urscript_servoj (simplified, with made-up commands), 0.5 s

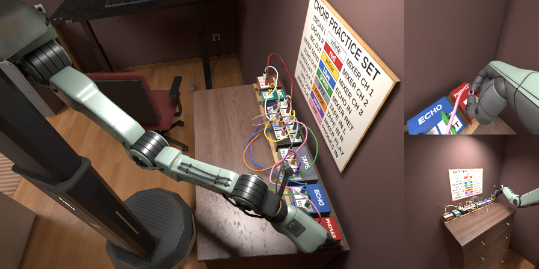R joints 101 49 55 10 -57 35, -10 -844 78, 45 -33 -83, -60 -80 0, 0, tips 22 43 128, 25 69 131, 8 52 78, -13 50 70. Torso joints 682. Base. Camera -319 -712 797, 57 32 -76, 36 -92 -12
servoj([1.7686, 0.8578, 0.9623, 0.1751, -0.9894, 0.6142])
rq_move(255)
set_thumb([0.022, 0.043, 0.128])
set_index([0.025, 0.069, 0.131])
set_middle([0.008, 0.052, 0.078])
set_ring([-0.013, 0.050, 0.070])
set_torso([0.682])
set_base([0.000, 0.000, 0.0000])

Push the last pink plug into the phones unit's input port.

servoj([1.7668, 0.8601, 0.9134, 0.1782, -0.9495, 0.6067])
rq_move(254)
set_thumb([0.025, 0.061, 0.118])
set_index([0.028, 0.050, 0.119])
set_middle([0.008, 0.053, 0.076])
set_ring([-0.013, 0.051, 0.068])
set_base([0.000, 0.000, 0.0003])
